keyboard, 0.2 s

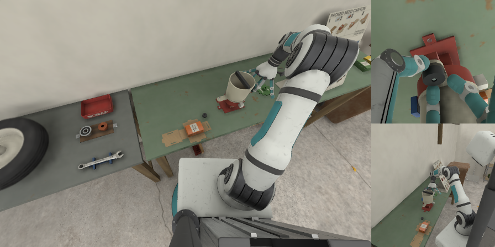R 389 617 579, -28 95 -15, -75 -31 -58, 32, tips 0 -21 147, 111 -36 131, 15 22 146, -15 20 147, -112 -36 130. Base. Camera 1581, 0 88 48, 100 0 0

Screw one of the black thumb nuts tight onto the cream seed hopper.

> a1 s1 q2 l1 x8 middle -2 -3 0 ring 2 -2 0
